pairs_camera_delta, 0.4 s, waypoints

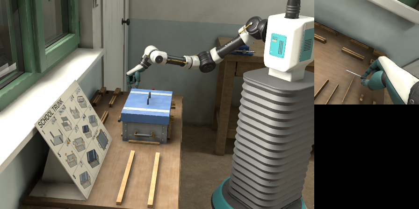R -133 -86 1986, 0 99 11, -99 -2 11, 1, tips 14 33 126, 16 55 125, 7 44 65, -9 38 59, -20 38 54. Base. Camera 765, 4 -92 -38

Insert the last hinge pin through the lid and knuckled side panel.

position x=-2 y=+24 z=-140 rotation rx=-1.0 ry=+3.8 rz=-6.7 grip=-1 thumb thumb_x=+1 thumb_y=+13 thumb_z=-4 index index_x=+3 index_y=-14 index_z=-6 middle middle_x=+0 middle_y=+0 middle_z=+0 ring ring_x=+0 ring_y=+0 ring_z=+0 little little_x=+1 little_y=+0 little_z=+0 | base forward=+0 left=+0 turn_left=+0.0
